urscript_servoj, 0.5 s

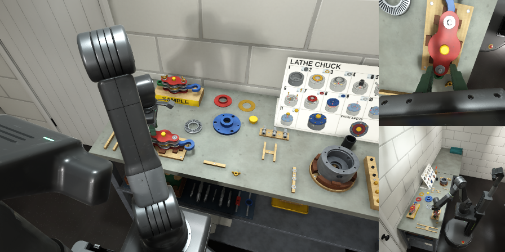R joints -34 31 103 0 46 -70, 430 173 110, 0 0 -100, -97 -25 0, 32. Torso joints 502. Base. Camera -203 -214 921, 63 23 -75, 28 -96 -7
servoj([-0.5965, 0.5324, 1.8001, -0.0008, 0.8069, -1.2256])
rq_move(182)
set_torso([0.502])
set_base([0.000, 0.000, 0.0000])

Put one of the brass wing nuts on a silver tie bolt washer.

servoj([-0.3512, 0.4387, 1.9532, -0.0009, 0.7507, -1.4439])
